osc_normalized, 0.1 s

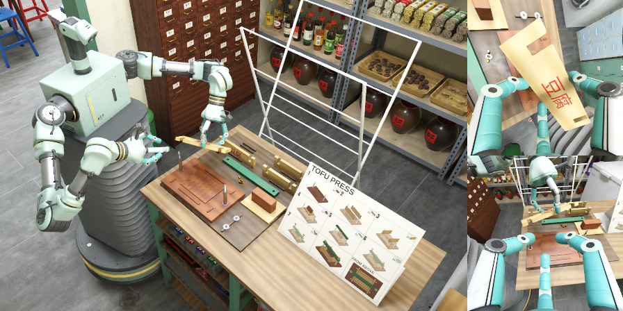R 447 -100 291, 30 83 -46, 72 -51 -46, 39, tips 0 -28 146, 24 14 147, -24 14 147. L 535 75 220, 9 -55 -83, 6 -83 55, 62, tips 0 49 146, 27 -21 145, -26 -22 145. Base. Camera 1169 -867 1243, -35 63 -69, 87 49 1

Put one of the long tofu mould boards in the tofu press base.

[0.064, 0.136, -0.003, -0.037, 0.239, -0.070, 0.44, 0.000, 0.000, 0.000, 0.000, 0.000, 0.000, 0.000, 0.000, 0.000, -0.008, 0.013, 0.019, -0.024, -0.002, 0.004, 0.33, 0.000, 0.000, 0.000, 0.000, 0.000, 0.000, 0.000, 0.000, 0.000, 0.000, 0.000, 0.000]
